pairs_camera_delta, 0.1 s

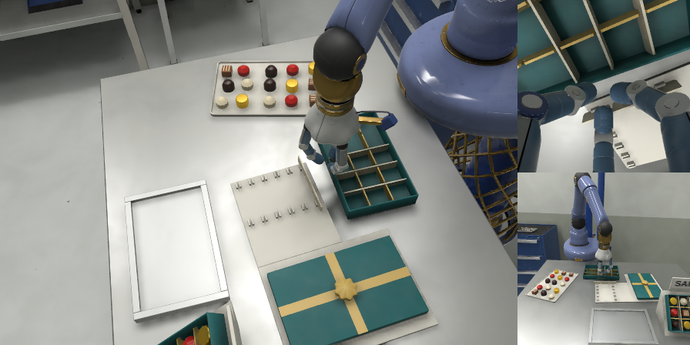R 129 -25 864, 6 56 82, -63 66 -41, 15, tips 0 -16 146, 13 8 146, -13 8 146. Camera 1657, -6 -58 -82

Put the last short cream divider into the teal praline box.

position x=-22 y=+11 z=-7 rotation rx=+0.4 ry=+8.8 rz=+13.4 grip=+1 thumb thumb_x=+0 thumb_y=-1 thumb_z=+0 index index_x=+0 index_y=+0 index_z=+0 middle middle_x=+1 middle_y=+1 middle_z=+0
